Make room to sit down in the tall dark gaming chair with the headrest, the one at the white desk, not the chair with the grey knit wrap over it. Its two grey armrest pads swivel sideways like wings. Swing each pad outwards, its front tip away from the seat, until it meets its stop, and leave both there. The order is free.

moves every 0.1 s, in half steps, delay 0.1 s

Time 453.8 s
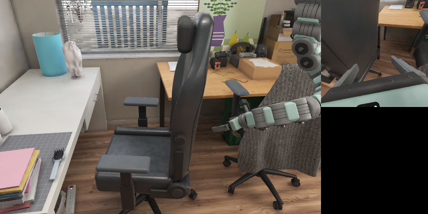C528 R582653490464560571584488553110e663599444

hold
B502504503
B508515511
B515529521
B520541528
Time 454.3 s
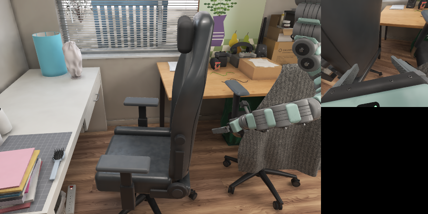C528 R580653481462560570582488556110e662599437

B523547533
B523548533
B520542530
B515532523
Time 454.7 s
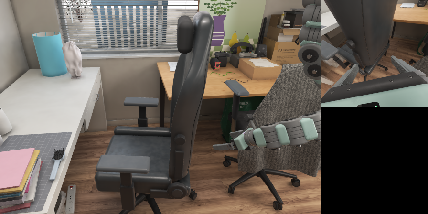C528 R574653449455560566576488563110e660599414

B509518513
hold
hold
hold
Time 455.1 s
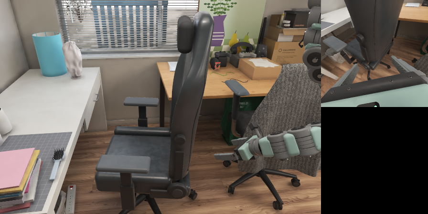C528 R573653442453560565575488565110e660599409

hold
hold
R474506496501492494460
R447512490500486486460
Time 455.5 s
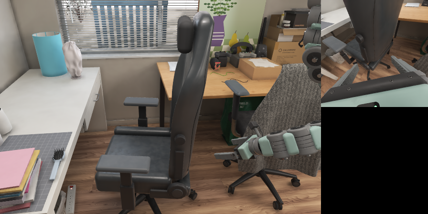C528 R572654442453561564573486567110e659600408

R421516486501480482460
R410518482501474480500
R402518481501470478500e421508486
R402518481499468480460e418508493
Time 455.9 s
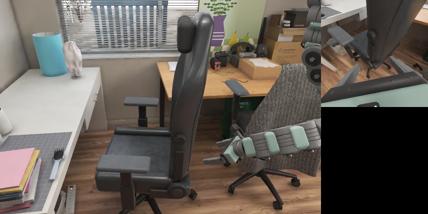C528 R554658438453567558559475577093e643602403

R404520481499468480460
R406522481501468480460
R402520479501466482460
R406520481501466484460
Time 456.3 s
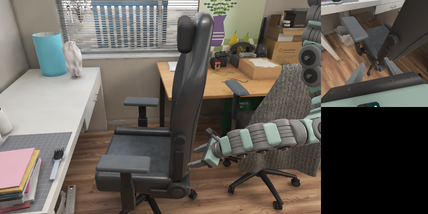C528 R533662434451573548536466587057e624602403

R408522481501466484460e417502515
R404520481500466486460e413502523
R406520479500464486462e415500525
R406520479500464486500
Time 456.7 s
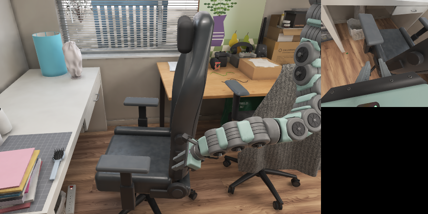C528 R514667430450577539511461592021e606603406

R408522479500464488500
R406520479500464490500
R410522480500462488500
R410518482500464490500
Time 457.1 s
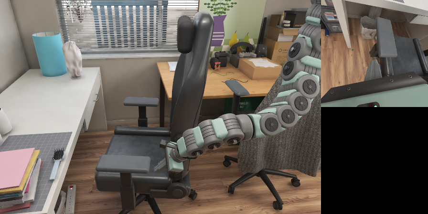C528 R495672426449582528484459590000e586601413

R423516486499468494500
R443514489499474496500
R469508491498484498500
R489502494
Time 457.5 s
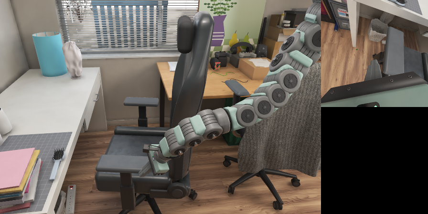C528 R482675424448583520467459585000e573597419

hold
R498498500498500500500
hold
R499512504
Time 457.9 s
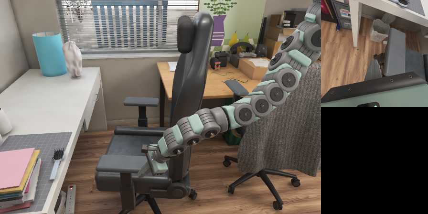C528 R482675424448584519467460585000e572596420

R500536514
R498554524
R498562526
R501554531
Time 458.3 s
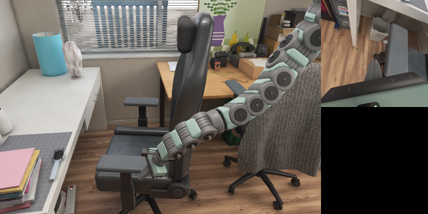C528 R481685428448583519467460585000e568598425

R503534535
R508514540
R516506539498500500500
R519504535
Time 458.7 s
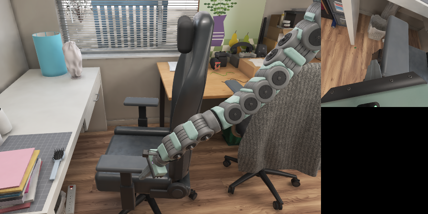C528 R483689435448584518467461586000e569601430

R520504540
R517504545
R509504544
R503504535
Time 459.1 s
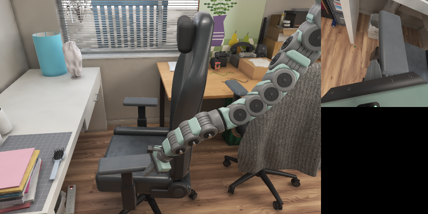C528 R486689441448584518467461586000e575603432

R499502530
R497502520
hold
hold
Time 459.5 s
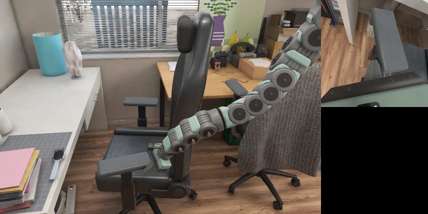C528 R486689444448584518467461586000e575603433

R496484489
R491466466500498500500
R481440440498496500500
R477434426496494497500
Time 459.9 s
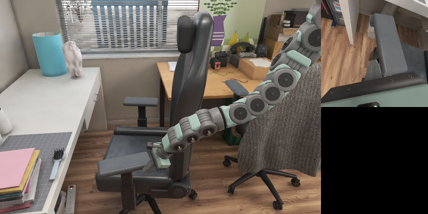C528 R485683438449584516465462586000e575601428

R465422424494492499500
R460416431492490499500
R462416433490488498500
R462418431490488498500
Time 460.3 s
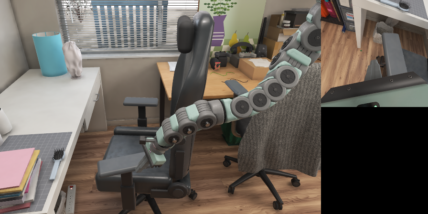C528 R478666423448585508459467585000e570590422

R462418431490488498500e467458481
R462416431490488498500
R460414431492488499500
R462418435492490499500
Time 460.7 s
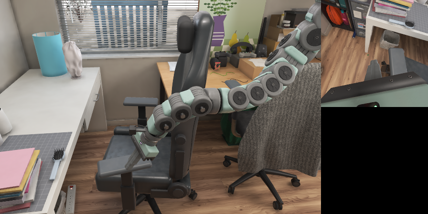C528 R470648408448586498452473583000e562580419

R462416433490490500500
R464420434490488498500
R467424442492490501500
R471438453492492501500
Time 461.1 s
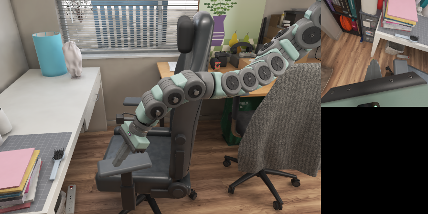C528 R462631395449585489446477581000e553566419

R486466472
hold
hold
hold
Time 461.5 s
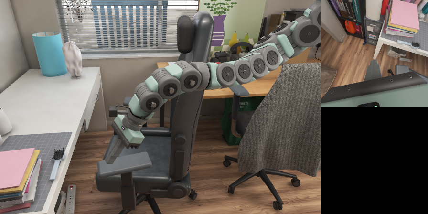C528 R460627391449585486444480580000e550562420

hold
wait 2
B496499500
B489499500
B481498500
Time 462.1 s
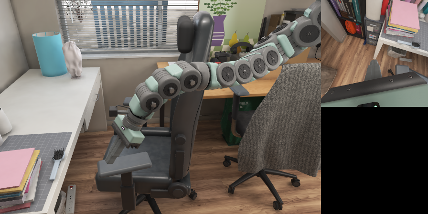C528 R461627392449585486444480580000e552562421

B474497500
B466497500
B460496500
B454496500
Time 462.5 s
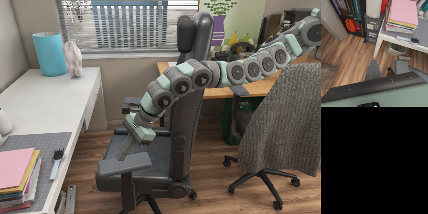C528 R473627396449585486444480580000e565562426

B449495500
B443495500
B439494500
B436494500
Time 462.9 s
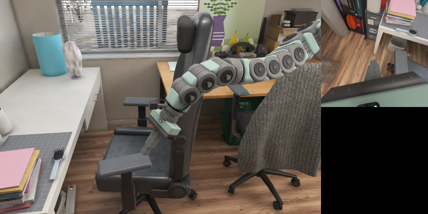C528 R495627405449585486444480580000e588562435

B434493500
B432493500
B431493500
B430493500
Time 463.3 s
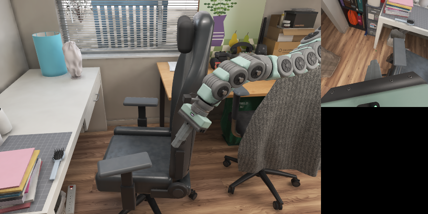C528 R523627416449585486444480580000e617562446

B431494500
B433494500
B436494500
B439494500
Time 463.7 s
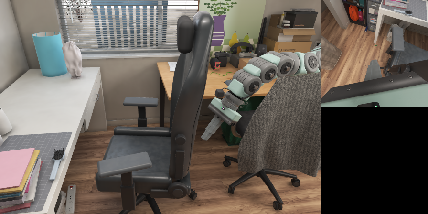C528 R552627427449585486444480580000e645562457

B443494500
B447495500
B453495500
B459496500
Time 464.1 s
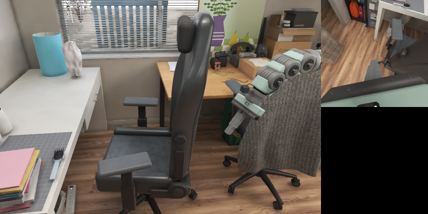C528 R575627436449585486444480580000e667562466

B465497500
B472497500
B480498500
B488499500
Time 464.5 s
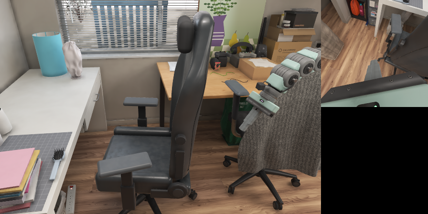C528 R589627441449585486444480580000e679562471

B494499499
B497494493
B496485481
B493474467
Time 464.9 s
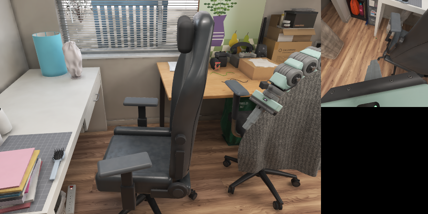C528 R590627446449585487446480581000e680562477

B489463454
B485455443
B483449435
B482445430
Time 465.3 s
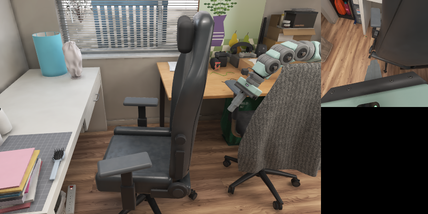C528 R584627497447585495459479589000e678562517

B481444429
B481445430
B483449435
B486455443
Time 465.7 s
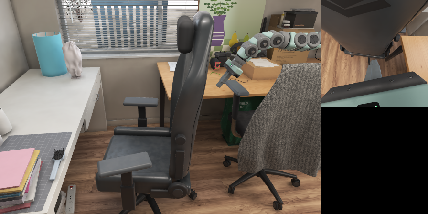C528 R590627570448585506479480596000e686562569

B489464453
B492474466
B495484480
B499494493
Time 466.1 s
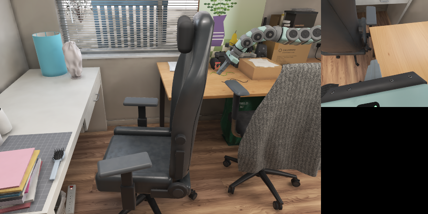C528 R601627612449585513491480598000e694562594

B505500499
B512500501
B520499500
B527498500
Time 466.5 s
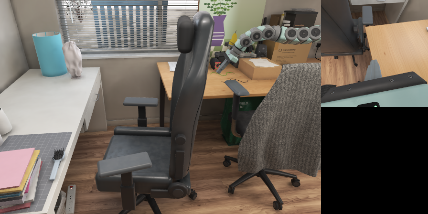C528 R599627614449585513492480598000e690562595

B533497500
B540496500
B546495500
B551495500
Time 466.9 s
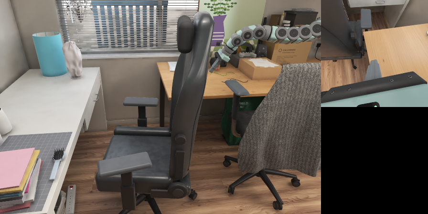C528 R584627619449585513492480598000e673562601

B555495500
B560495500
B563495500
B566495500
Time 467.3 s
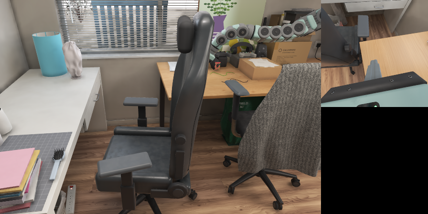C528 R559627628449585513492480598000e648562610

B568494500
B570494501
B570494501
B570494500
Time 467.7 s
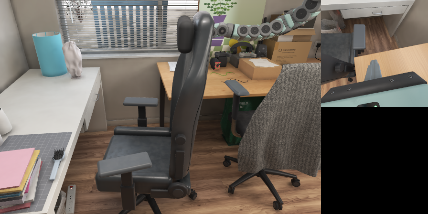C528 R530627637449585513492480598000e619562619

B569494500
B567495500
B564495500
B561495500
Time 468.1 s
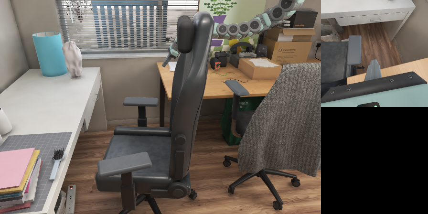C528 R501627647449585513492480598000e591562629

B557495500
B552495500
B547496500
B542497500
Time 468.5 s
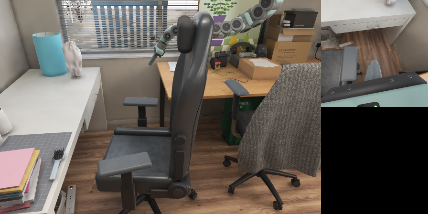C528 R478627655449585513492480598000e568562637

B536497500
B528497501
B521498501
B514499500
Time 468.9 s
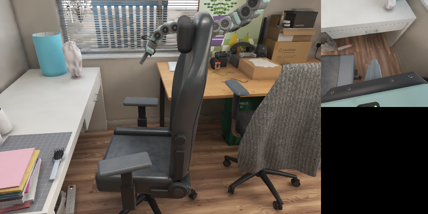C528 R464627660449585513491480598000e555562641

B508500499
hold
hold
hold
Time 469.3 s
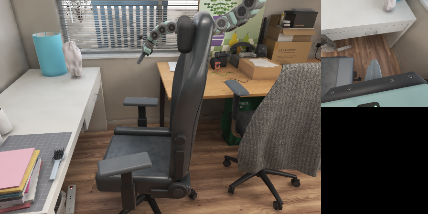C528 R461627661449585513492480598000e554562642

hold
R502504498
R516524490496504497500
R529548480493506495500
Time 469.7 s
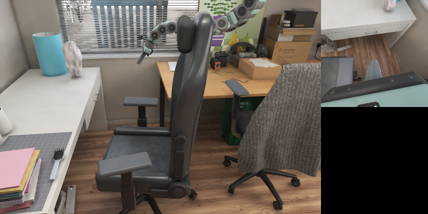C528 R462628661449585513492480598000e554563641

R543568472491508494500
R552582468489512494500
R556590464489512492500
R554590464489512490500
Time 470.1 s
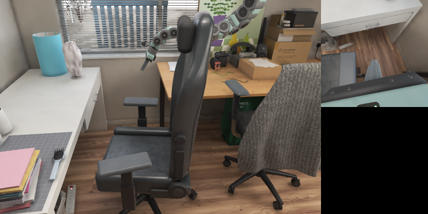C528 R471643655454588510498488599000e560574634

R554588466489512490500
R554588464489512492500
R557590462489512492500
R554586464489512490500
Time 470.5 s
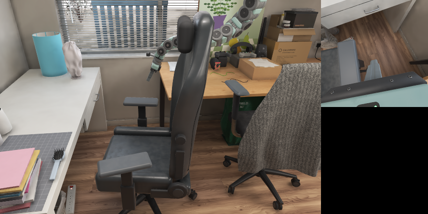C528 R483662647460591507506496600000e565584629

R547574471491510493500
R538556478493508495500
R520530487496506497500
hold
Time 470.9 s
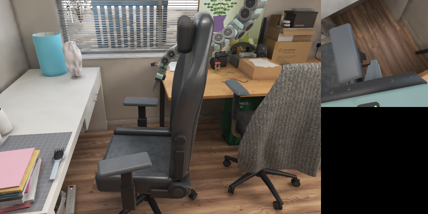C528 R492676641466594504513501599000e569589628

R498498502500500500500
hold
hold
R498522490498500500500
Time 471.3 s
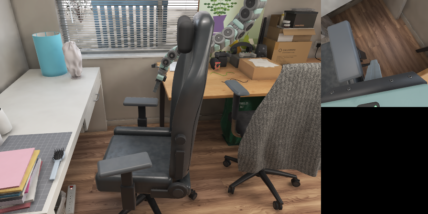C528 R492676641466594504514501599000e569589628

R499544478
R503556470e488512512
R504556464498500500500e485512508
R502540464
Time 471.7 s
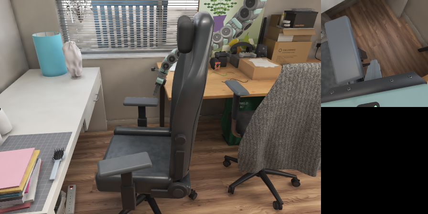C528 R492685636466594503514502599000e566591631

R502520462
R509508459e506504477
R512502463e512502476
R516504460e517506472
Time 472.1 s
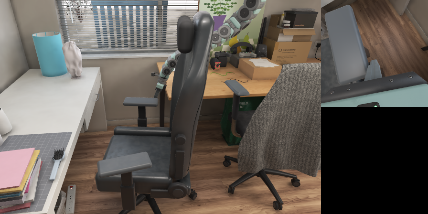C528 R492689630466594503514502599000e566592627

R516504462
R514504462
R509504467
R504504472
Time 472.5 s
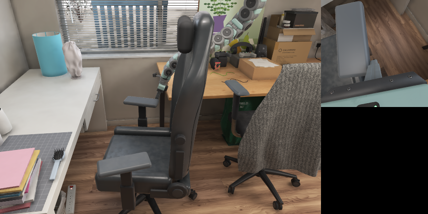C528 R495689624466594503514502599000e570593621

R500504476
R496504485
R497502491498500500500
hold
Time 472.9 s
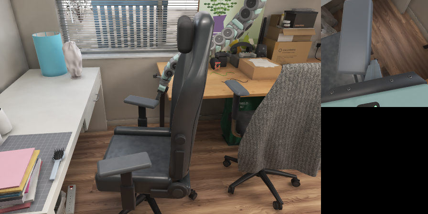C528 R495689621466594503514502599000e569593620

hold
R502486510
R504468529500498500540
R503448545500498500540
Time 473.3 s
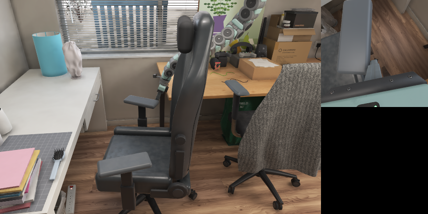C528 R495687623466594502514503599000e571593619

R505436547500496500540
R508426540500496500540
R509420530500496498540
R508418524500496498540
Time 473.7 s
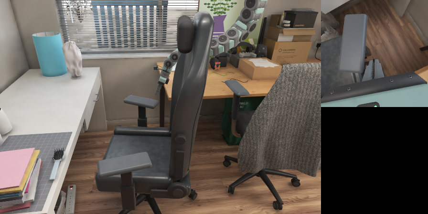C528 R497673631465594501512503599015e574587615

R508420524502496498540
R513436518501496496540
R508448511500496498540
R505470509502498498540
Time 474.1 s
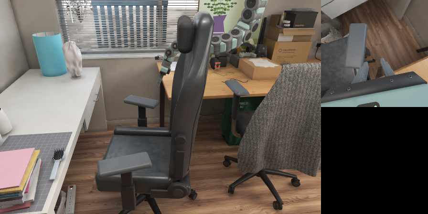C528 R499657636466594500509504600051e574579612

R500488502502498498540
R498498500500498498540
R500500502500500500537
R500500500
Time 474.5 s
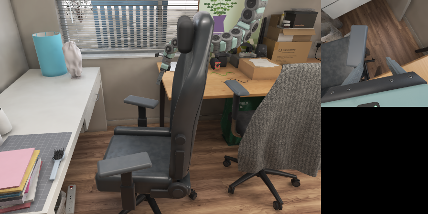C528 R499655636466594500508503600087e573579612

Re502524500
hold
hold
hold
